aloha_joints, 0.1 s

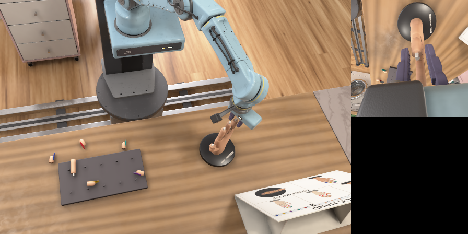R joints -23 53 -10 51 -19 94 -134, 683 228 198, -4 2 -100, 86 52 -3, 24. Torso joints 501. Base. Camera 1141 -175 1129, -46 20 -87, 23 97 10
[-0.408, 0.922, -0.167, 0.890, -0.331, 1.645, -2.338, 0.33, 0.501, 0.000, 0.000, 0.000]

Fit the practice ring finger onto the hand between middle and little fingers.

[-0.403, 0.897, -0.175, 0.850, -0.368, 1.725, -2.353, 0.33, 0.501, 0.000, 0.000, 0.000]
